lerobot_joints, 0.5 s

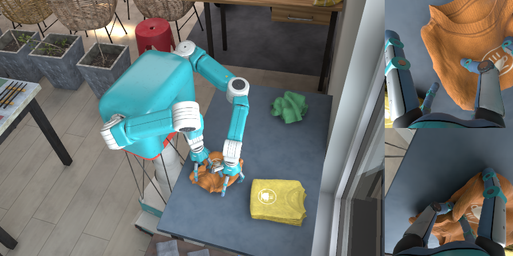R joints 122 12 -126 126 70 -33 135, 274 -62 14, 11 1 -99, 99 9 11, 2, tips 0 5 119, 79 0 120, 0 20 120, -78 0 120. L joints 84 4 -78 64 -94 83 -98, 420 -81 32, -9 -1 -100, -99 -11 9, 62, tips 0 38 123, 97 0 108, 0 -37 123, -96 0 109. Torso joints 418. Base. Camera 841 -870 1369, -40 54 -74, 87 48 -12
{"right_j1.pos": 121.7, "right_j2.pos": 12.0, "right_j3.pos": -126.0, "right_j4.pos": 126.2, "right_j5.pos": 70.5, "right_j6.pos": -33.3, "right_j7.pos": 135.4, "right_grip.pos": 2, "right_thumb_x.pos": 0.0, "right_thumb_y.pos": 5.0, "right_thumb_z.pos": 118.8, "right_index_x.pos": 79.2, "right_index_y.pos": 0.0, "right_index_z.pos": 120.0, "right_middle_x.pos": 0.0, "right_middle_y.pos": 20.4, "right_middle_z.pos": 120.1, "right_ring_x.pos": -78.3, "right_ring_y.pos": 0.0, "right_ring_z.pos": 120.5, "left_j1.pos": 84.1, "left_j2.pos": 4.0, "left_j3.pos": -78.3, "left_j4.pos": 64.2, "left_j5.pos": -93.6, "left_j6.pos": 82.7, "left_j7.pos": -98.3, "left_grip.pos": 49, "left_thumb_x.pos": 0.0, "left_thumb_y.pos": 37.7, "left_thumb_z.pos": 123.0, "left_index_x.pos": 96.6, "left_index_y.pos": 0.0, "left_index_z.pos": 108.2, "left_middle_x.pos": 0.0, "left_middle_y.pos": -37.5, "left_middle_z.pos": 122.8, "left_ring_x.pos": -96.3, "left_ring_y.pos": 0.0, "left_ring_z.pos": 108.6, "t1.pos": 418.4, "forward.pos": 0.0, "left.pos": 0.0, "turn_left.pos": 0.0}

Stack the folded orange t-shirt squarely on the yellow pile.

{"right_j1.pos": 121.4, "right_j2.pos": 11.8, "right_j3.pos": -126.2, "right_j4.pos": 125.9, "right_j5.pos": 70.8, "right_j6.pos": -33.1, "right_j7.pos": 135.0, "right_grip.pos": 0, "right_thumb_x.pos": 0.0, "right_thumb_y.pos": 26.9, "right_thumb_z.pos": 97.1, "right_index_x.pos": 75.8, "right_index_y.pos": 0.0, "right_index_z.pos": 121.7, "right_middle_x.pos": 0.0, "right_middle_y.pos": -16.1, "right_middle_z.pos": 92.7, "right_ring_x.pos": -75.3, "right_ring_y.pos": 0.0, "right_ring_z.pos": 121.9, "left_j1.pos": 83.3, "left_j2.pos": 3.5, "left_j3.pos": -79.0, "left_j4.pos": 63.4, "left_j5.pos": -94.1, "left_j6.pos": 81.9, "left_j7.pos": -98.7, "left_grip.pos": 49, "left_thumb_x.pos": 0.0, "left_thumb_y.pos": 37.8, "left_thumb_z.pos": 123.0, "left_index_x.pos": 96.5, "left_index_y.pos": 0.0, "left_index_z.pos": 108.3, "left_middle_x.pos": 0.0, "left_middle_y.pos": -37.6, "left_middle_z.pos": 122.7, "left_ring_x.pos": -96.1, "left_ring_y.pos": 0.0, "left_ring_z.pos": 108.6, "t1.pos": 418.3, "forward.pos": -0.3, "left.pos": 0.0, "turn_left.pos": 0.0}
